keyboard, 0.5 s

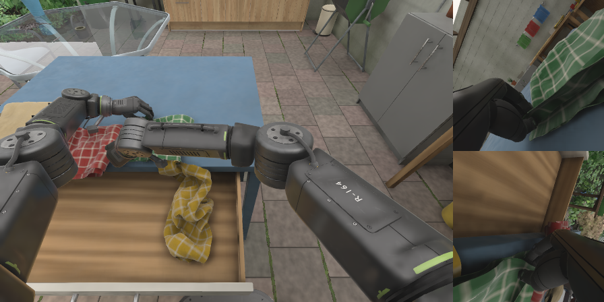R -283 457 375, -14 63 77, -83 35 -44, 0, tips 13 35 104, 18 46 105, 3 47 105, -10 42 102, -23 43 92. L -269 458 525, 46 85 27, -86 50 -12, 0, tips 14 -37 102, 17 -47 104, 4 -46 105, -11 -42 102, -23 -43 92. Base. Head 0 50. Camera 1263, 0 77 64, 100 0 0

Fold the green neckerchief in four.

R> d2 r6 z27 thumb -1 -27 5 index 0 20 3 middle -1 15 2 ring 0 17 0 little 0 16 0
